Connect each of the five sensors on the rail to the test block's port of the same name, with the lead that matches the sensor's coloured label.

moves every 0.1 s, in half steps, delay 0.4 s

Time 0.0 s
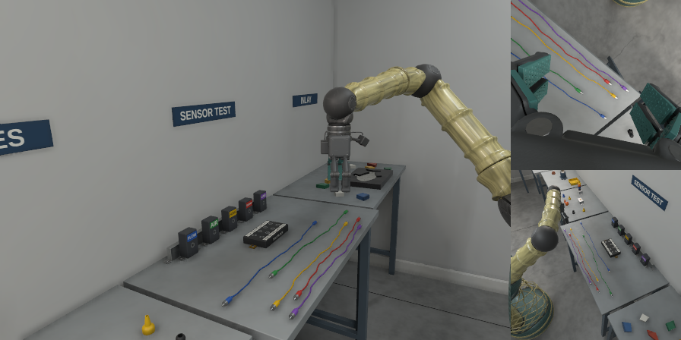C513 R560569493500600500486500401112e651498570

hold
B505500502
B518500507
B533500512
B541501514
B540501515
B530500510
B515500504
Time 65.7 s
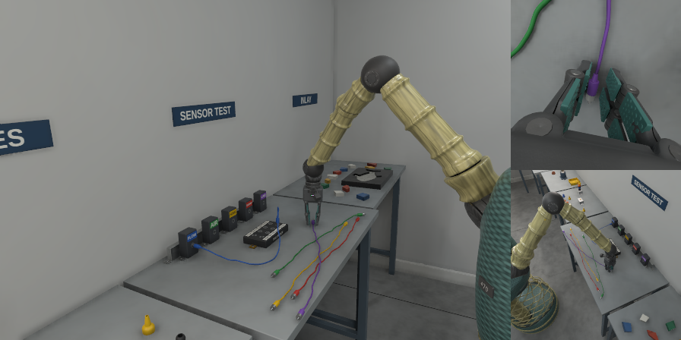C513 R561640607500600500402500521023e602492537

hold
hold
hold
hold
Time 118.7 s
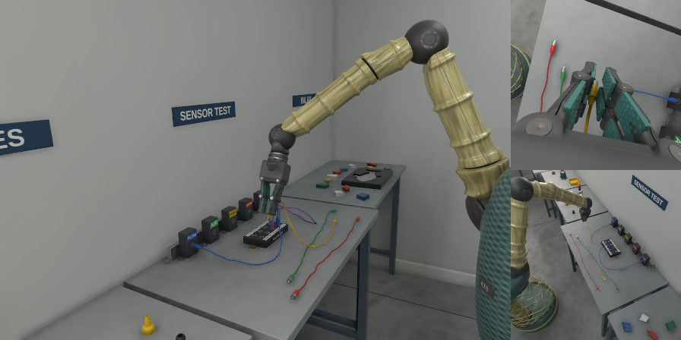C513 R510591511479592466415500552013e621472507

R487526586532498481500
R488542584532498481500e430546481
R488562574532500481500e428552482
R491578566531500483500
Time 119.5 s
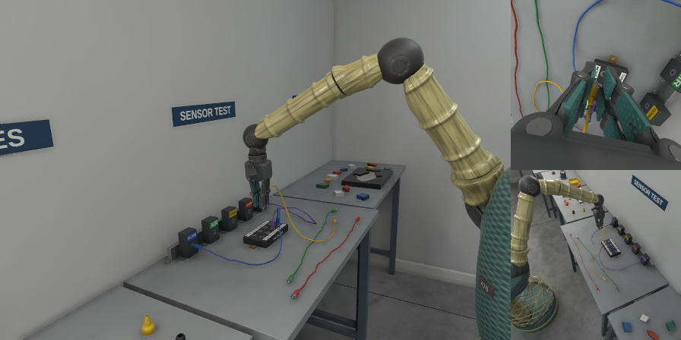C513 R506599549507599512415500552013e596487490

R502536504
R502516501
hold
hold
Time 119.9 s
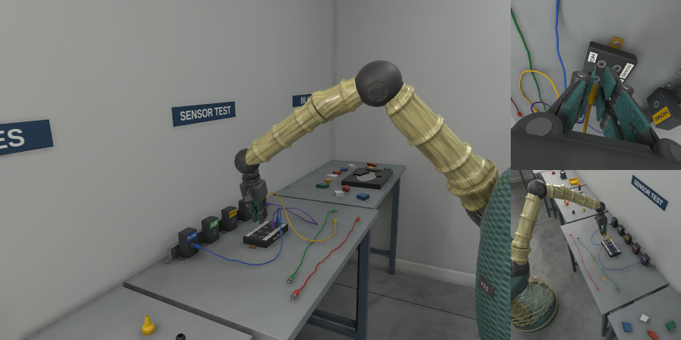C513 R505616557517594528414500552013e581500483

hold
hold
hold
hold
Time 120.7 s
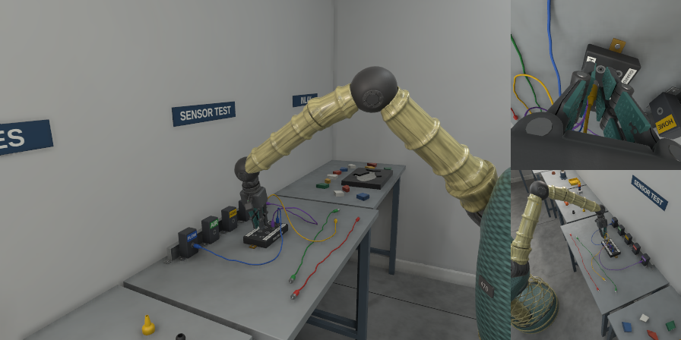C513 R505621557518594529414500552013e579502483

hold
hold
hold
hold
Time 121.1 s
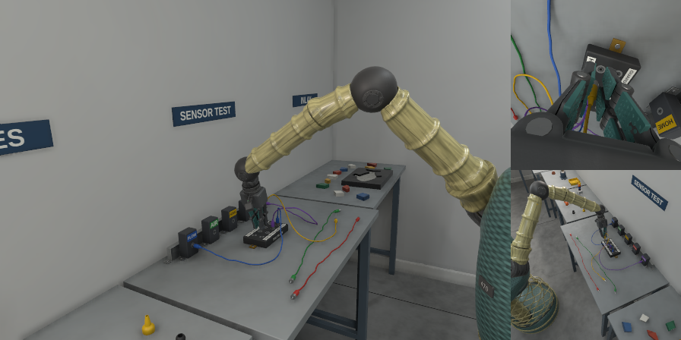C513 R505621557518594529414500552013e579502483

R494514505
R489528509
R492530509
R497522505
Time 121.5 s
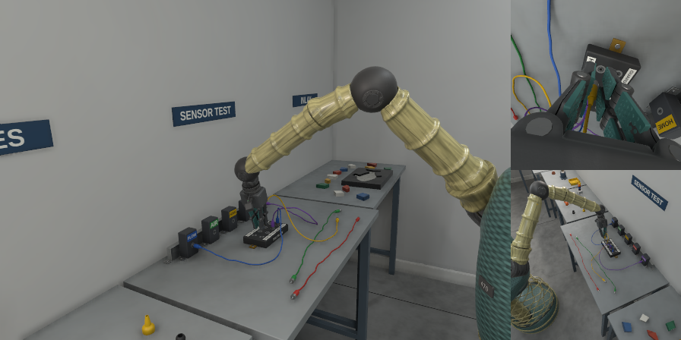C513 R505621557518594529414500552013e579502483

R500514500
R501512498
R500512500
R500512500
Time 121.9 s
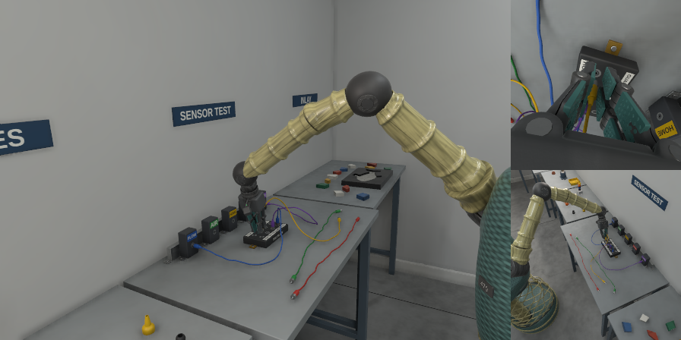C513 R503626559518594529414500552013e576505484

R501512498
R501514498
R501518498
R500522500
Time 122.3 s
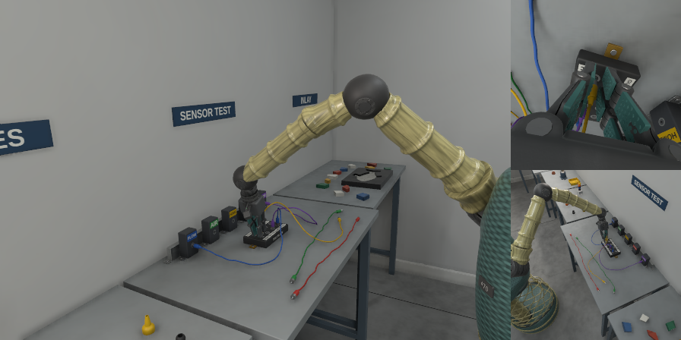C513 R503629559518594529414500552013e575507485

R500524500498500499500
R500526500
R500526500
hold
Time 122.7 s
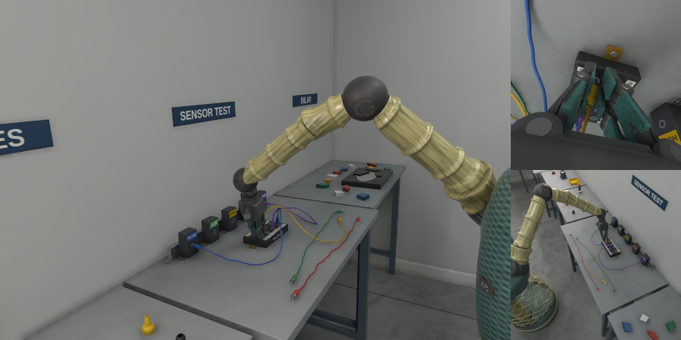C513 R503631559518594530414499552013e574508484

hold
R502508501
R502498501
R501496498
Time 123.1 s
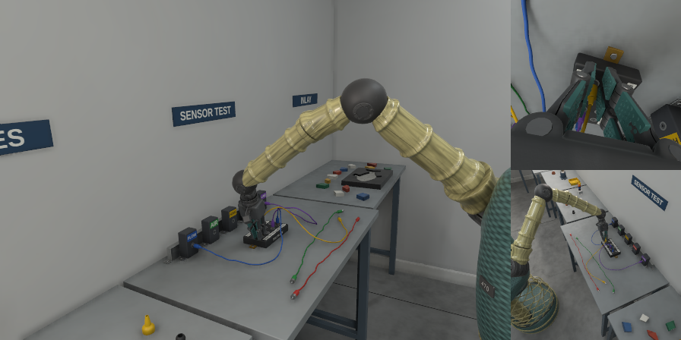C513 R503632559519593531414500552013e573510483

R501496498
hold
hold
hold
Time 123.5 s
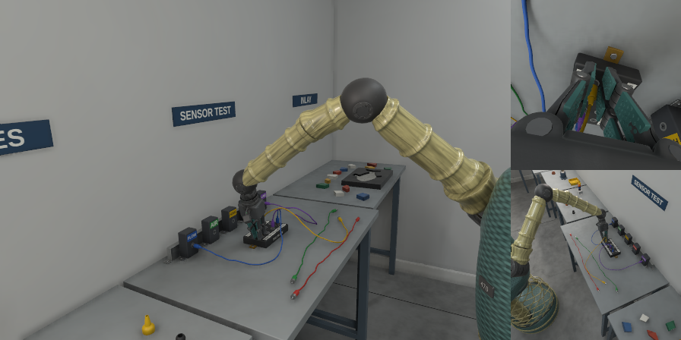C513 R503632559518594530414500552013e573509484

hold
hold
hold
hold
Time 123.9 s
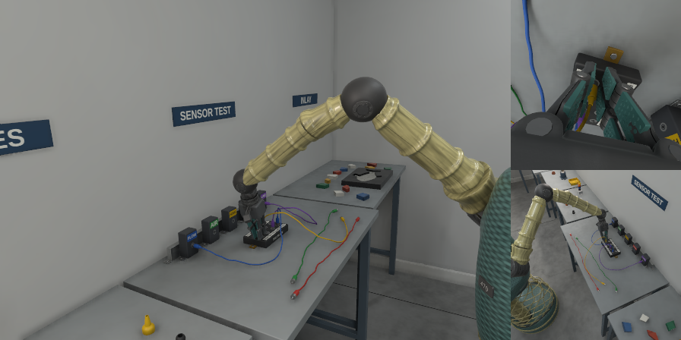C513 R503632559518594529414500552013e574508484

hold
hold
hold
hold
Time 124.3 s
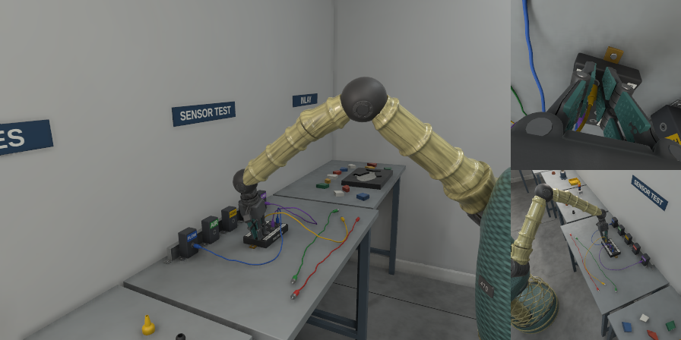C513 R503632559518594529414500552013e574508484

hold
hold
R501496498500500500510
R501496498500500500509
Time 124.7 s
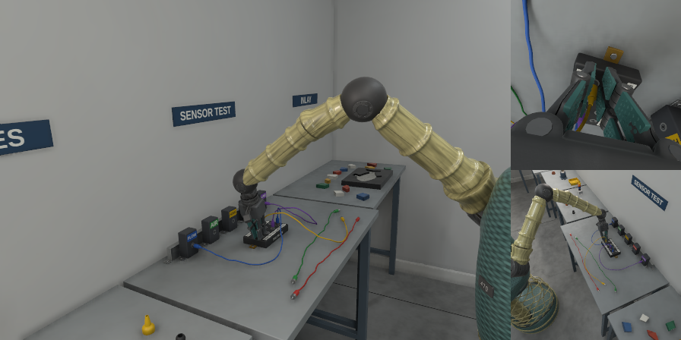C513 R503632559518594529414500552013e574508484

hold
hold
hold
hold
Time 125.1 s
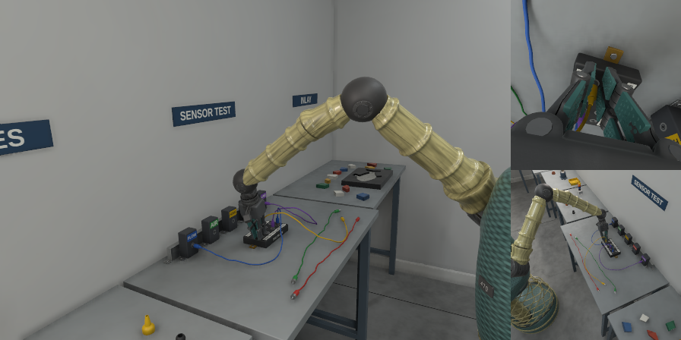C513 R503632559518594529414500552016e574508484

hold
hold
hold
R496468492
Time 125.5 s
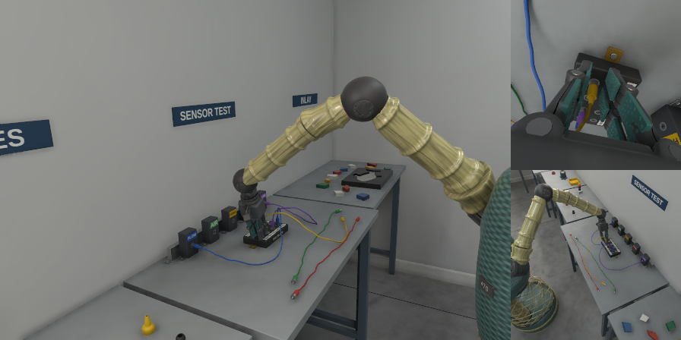C513 R503631559518594529414500552022e574508484

R492436483
R493412478499498502500e536462490
R498402482499496502503e542456495
R513400495497494501500e552448502
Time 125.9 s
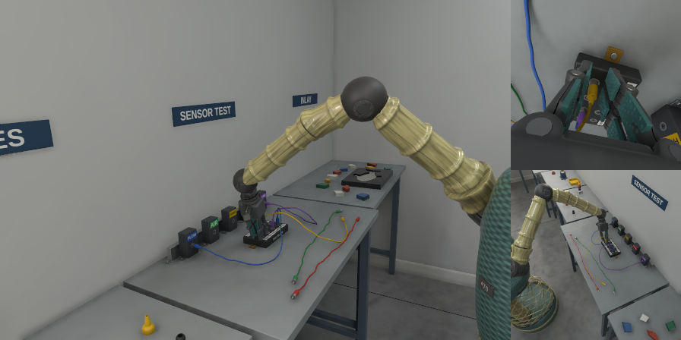C513 R503631559518594529414500552022e574508484

R533408505494492501505e560442512
R555428526493490503500e566438524
R573452543493490503503
R580478553492488502500
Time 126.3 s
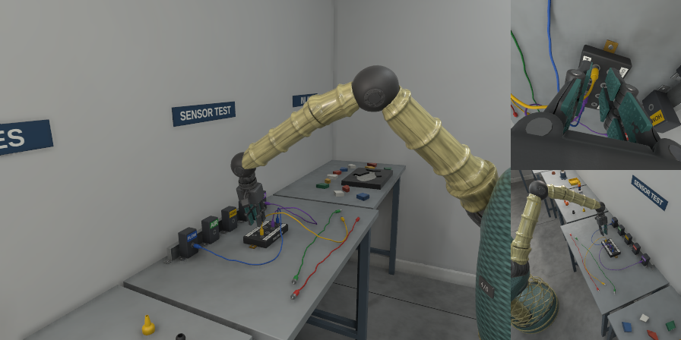C513 R502614555517594529414500550022e581501482

R584494558492488502503
R587502560493488503500
R586506559492488504504
R586508559491488503500
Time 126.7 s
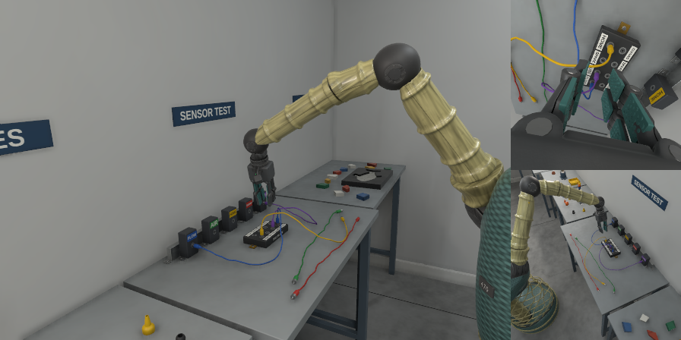C513 R513598560513596526410500544031e595487486

R586508562492486502503
R586506559493486500500e568474574
R585506556493488500503
R586508559492488502500
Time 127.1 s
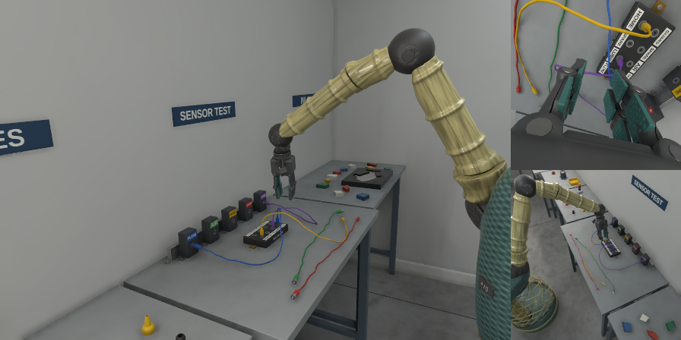C513 R532598573507598521406500535038e610478499

R586512559492486502504
R586518559492486502500
R582524557493488500503e550500558
R580534553493488500500e520506535
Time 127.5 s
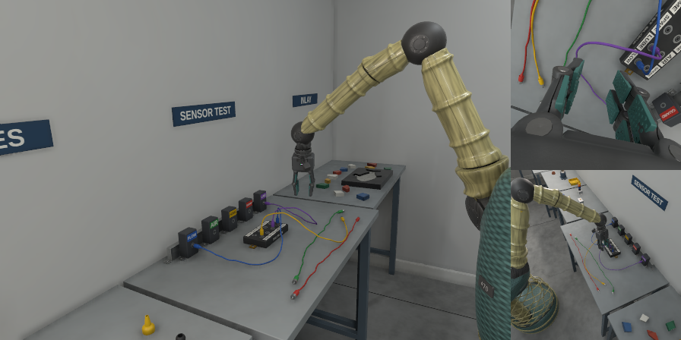C513 R551600586504599515403500525044e625472515

R577542550493488500500e495508518
R572552547494490498500e476514520
R569560545494490498504e469518527
R558564540496490499500e483522542
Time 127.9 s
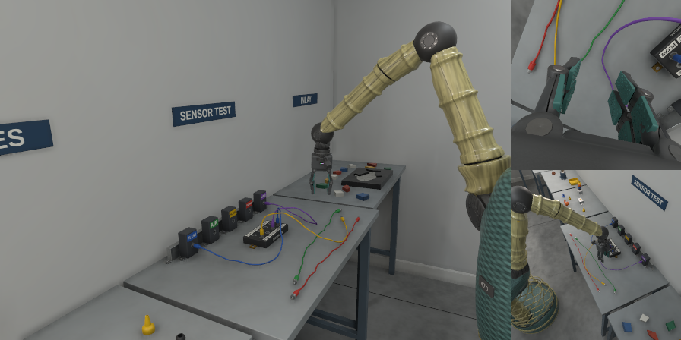C513 R570604598501600508401500515051e640471530

R547562530496492499500
R537550520
R524536514500498500500
R511520505
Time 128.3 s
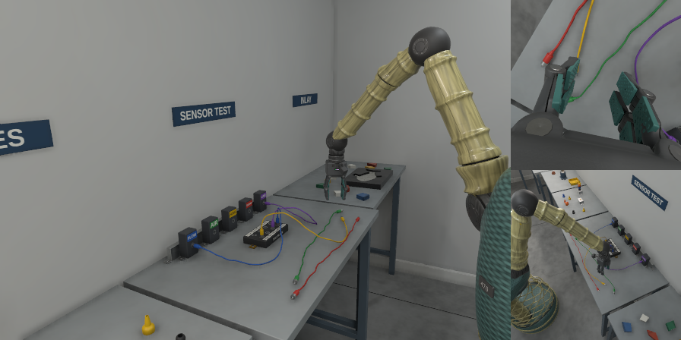C513 R587615609500600502400500506056e637474537

R504506501
hold
hold
R500500500
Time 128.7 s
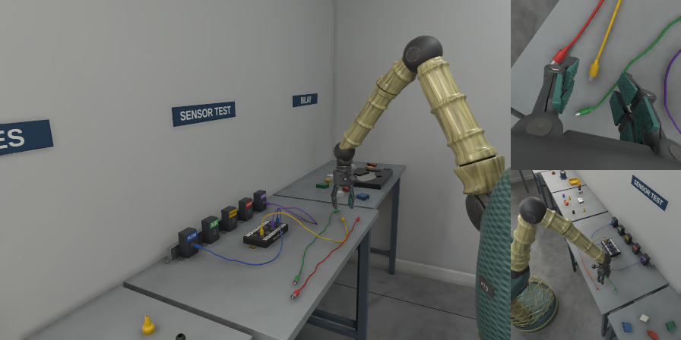C513 R595627614500600499400500502055e639478547

hold
hold
hold
hold
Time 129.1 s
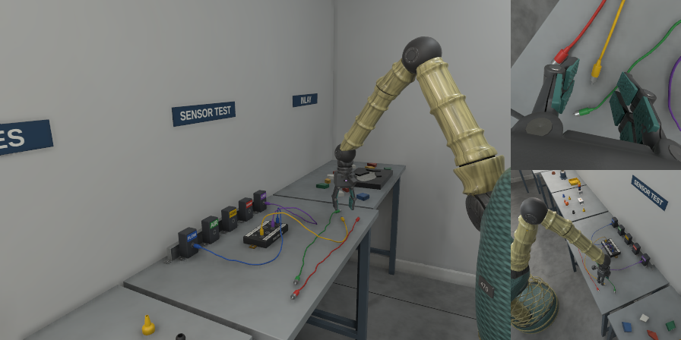C513 R596628614500600500400500502055e638478548

hold
hold
hold
hold
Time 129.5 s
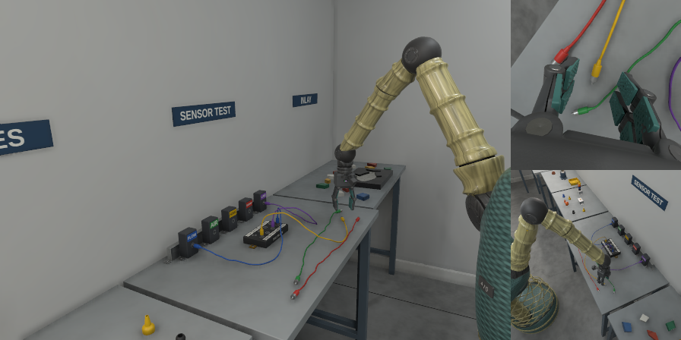C513 R596628614500600500400500502055e638478548

R499518494500500500479
R498536489500500500473
R498546489
R498546492
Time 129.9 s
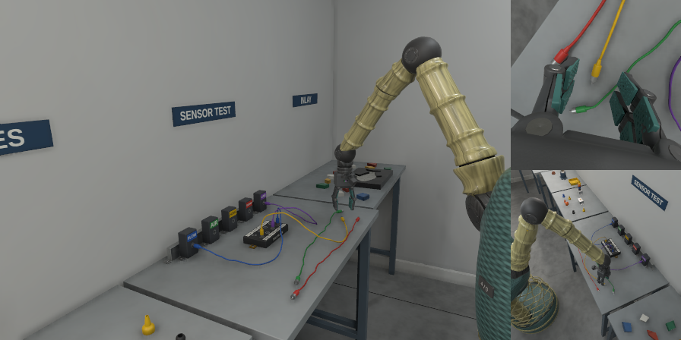C513 R596628614500600500400500502055e638478548

R499536494
R499526497
R501516498
R500508500
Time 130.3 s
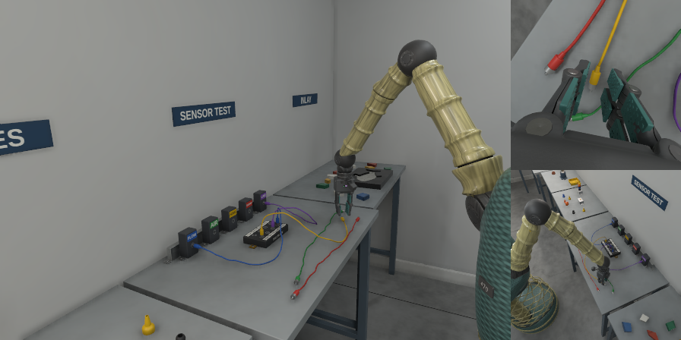C513 R595634613500600500400500502028e635481551

hold
hold
R501498498500500500471
hold
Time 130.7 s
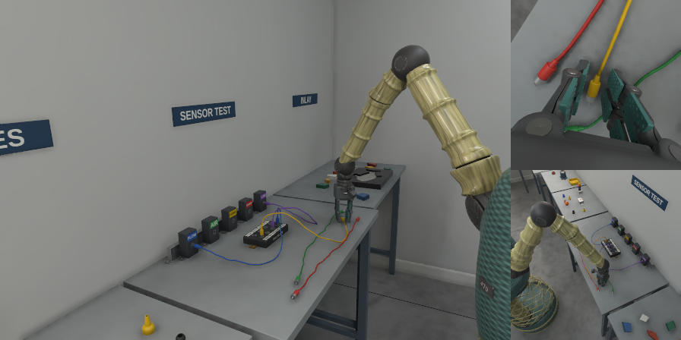C513 R595641612500600500400500502028e633484554

hold
hold
hold
hold
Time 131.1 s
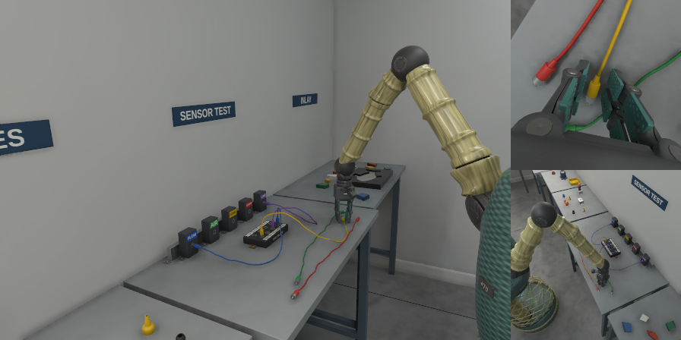C513 R595641612500600500400500502028e632484555

hold
R497466498
R492430497500498500500
R489402495500490500500
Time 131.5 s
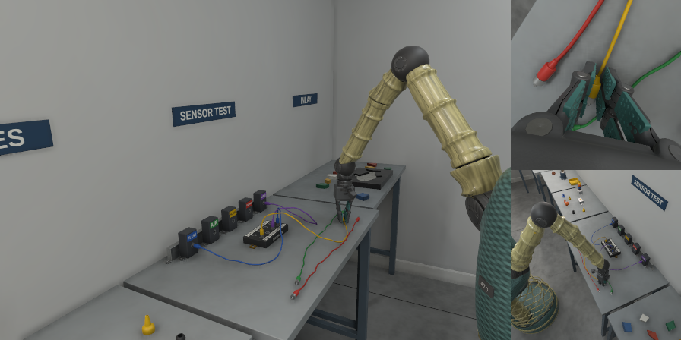C513 R595641612500600500400500502013e633484555

R487394494501484498500e516462431
R478394493501482498500e485468412
R464400490500480500500e462478406
R445408484498476499500e449488412
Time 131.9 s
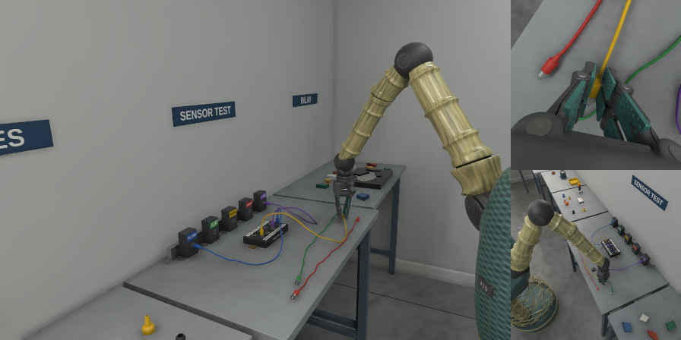C513 R594634613500600500400500501013e635481550

R430422481500476500500e463496438
R414442477500476500500
R406460474500474500500
R399476474500474500500
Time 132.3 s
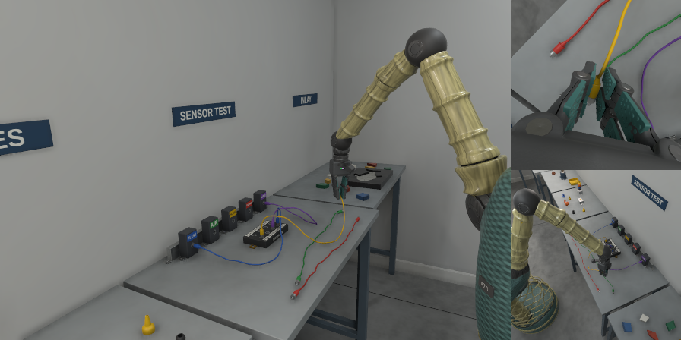C513 R589611611500600500401500488013e634473532

R396488472499474502500
R394498471499472502500
R396500472499472502500
R394500471499474502500
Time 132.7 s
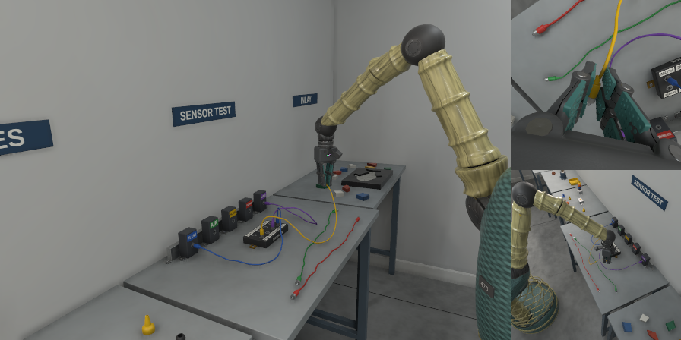C513 R571597607501600500405501469013e626473522

R394500471501474503500
R396502472502474501500
R397504473500474500500
R394516474499474502500
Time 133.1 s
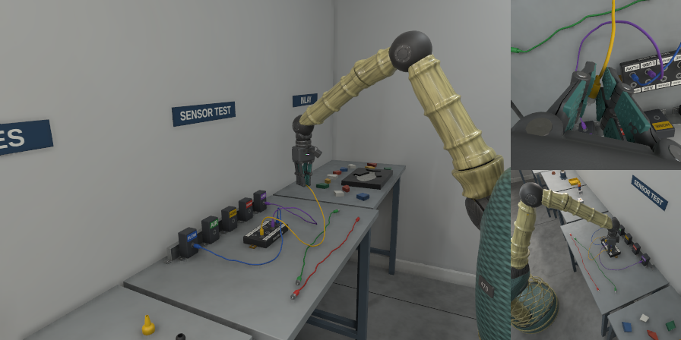C513 R548596601501600500414501450013e617478523

R398530479499476502500
R406546484501476503500
R415562490501478503500
R429578497501480503500
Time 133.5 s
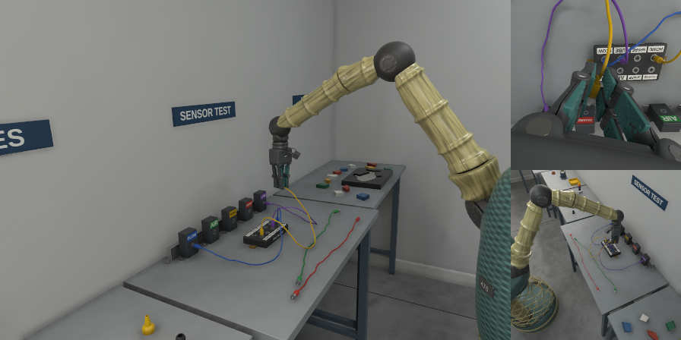C513 R524596595501600500425501433013e606485525

R443590502502480501500
R458594508500486500500
R472586510499492502500
R484568509501496503500
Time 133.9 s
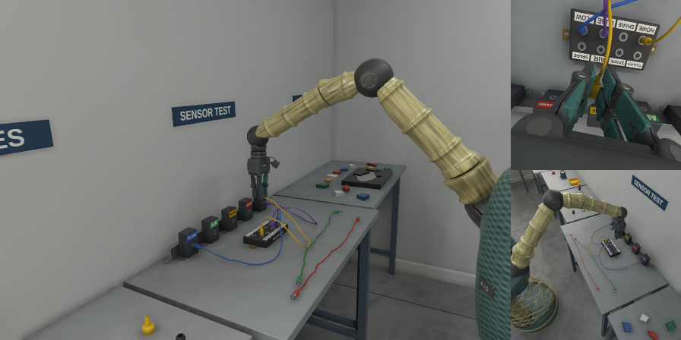C513 R503606592501600500439500421013e593496530

R490548508
R496526502
R499510502
hold
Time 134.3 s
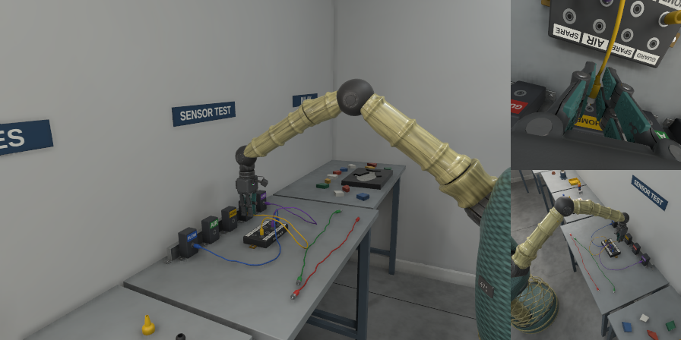C513 R493626593501600499448500415013e582510536

R503500499
hold
hold
hold
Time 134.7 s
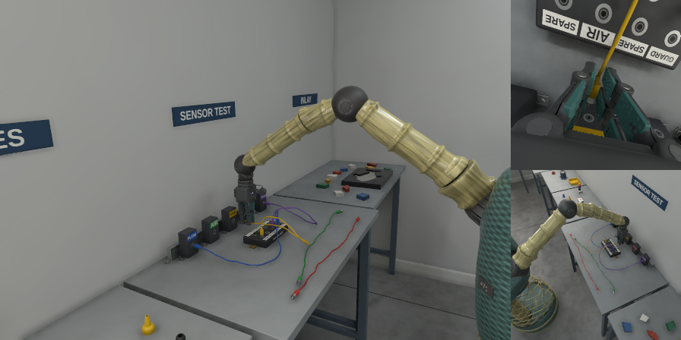C513 R491633594500600500448500414013e579514538

hold
hold
hold
R488500499
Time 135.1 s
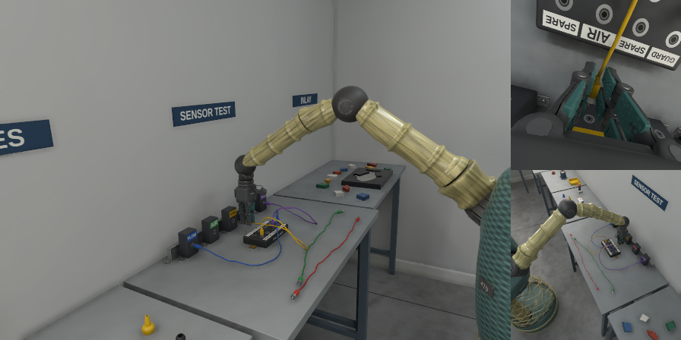C513 R491633594500600500448500414013e579514538

R477500499
R476500500
R483498503
R489498505
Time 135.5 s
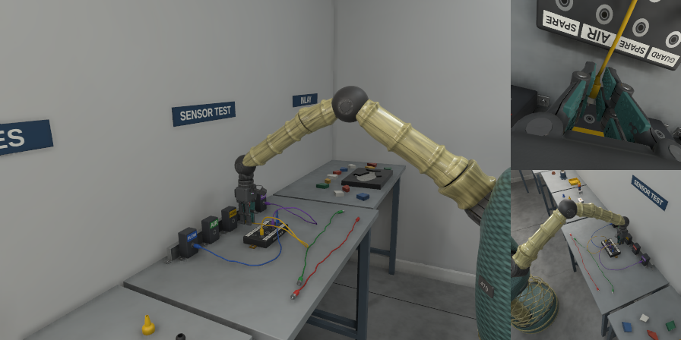C513 R491633594500600500448500414013e579514538

R489498505
R487500505
R487498505
R489498505
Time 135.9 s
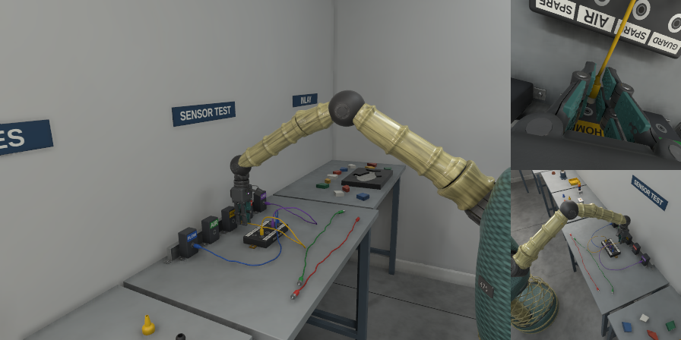C513 R487633595501600500448500414013e577518538

R488498507
R487498508
R486498510
R483498510
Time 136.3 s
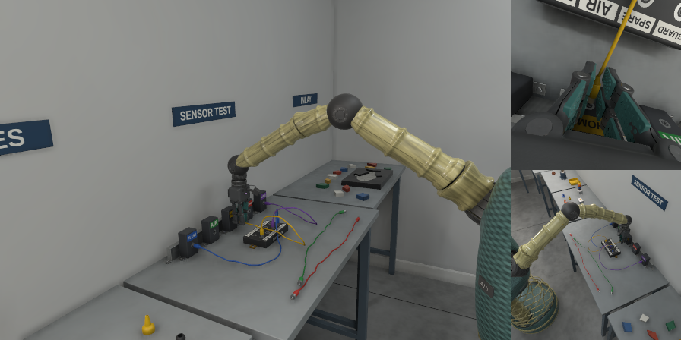C513 R484633596501600500448500414013e575520539

R484498509
R487498508
hold
hold
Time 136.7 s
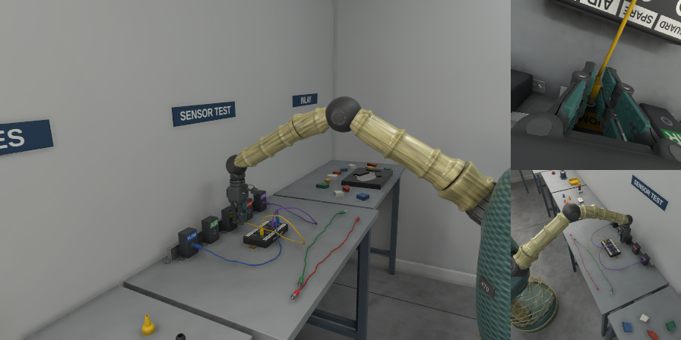C513 R483633597502600499449500414013e574523540

R496498502e500492490
R503498499
R504498498
hold
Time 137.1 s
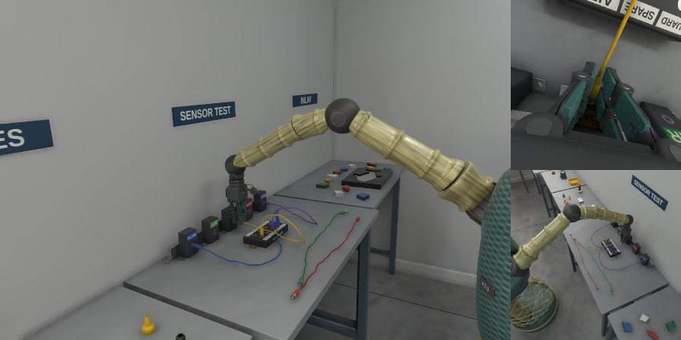C513 R483633597502600499448500414013e574524541

R504496498
hold
hold
hold
